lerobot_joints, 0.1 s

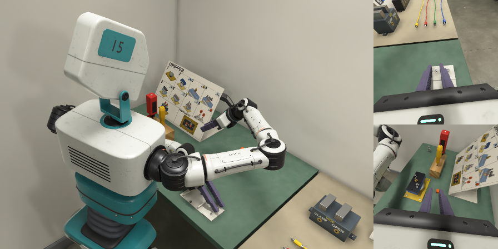R joints 98 50 -100 91 -49 57 -57, 522 -106 190, 7 70 -71, 100 -9 0, 21. L joints 52 -9 -84 84 -117 51 -16, 275 -311 28, -15 -72 -68, -98 20 0, 25. Torso joints 402. Base. Camera -569 -616 1068, 71 39 -59, 51 -86 4
{"right_j1.pos": 97.6, "right_j2.pos": 49.9, "right_j3.pos": -99.6, "right_j4.pos": 90.7, "right_j5.pos": -48.9, "right_j6.pos": 56.6, "right_j7.pos": -56.7, "right_grip.pos": 16, "left_j1.pos": 52.1, "left_j2.pos": -8.8, "left_j3.pos": -84.1, "left_j4.pos": 84.3, "left_j5.pos": -116.7, "left_j6.pos": 50.7, "left_j7.pos": -16.4, "left_grip.pos": 20, "t1.pos": 402.3, "forward.pos": 0.0, "left.pos": 0.0, "turn_left.pos": 0.0}

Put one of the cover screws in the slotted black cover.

{"right_j1.pos": 97.6, "right_j2.pos": 49.9, "right_j3.pos": -99.6, "right_j4.pos": 90.7, "right_j5.pos": -48.9, "right_j6.pos": 56.6, "right_j7.pos": -56.7, "right_grip.pos": 16, "left_j1.pos": 52.1, "left_j2.pos": -8.9, "left_j3.pos": -84.1, "left_j4.pos": 84.3, "left_j5.pos": -116.8, "left_j6.pos": 50.7, "left_j7.pos": -16.4, "left_grip.pos": 0, "t1.pos": 402.3, "forward.pos": -0.2, "left.pos": 0.0, "turn_left.pos": 0.0}
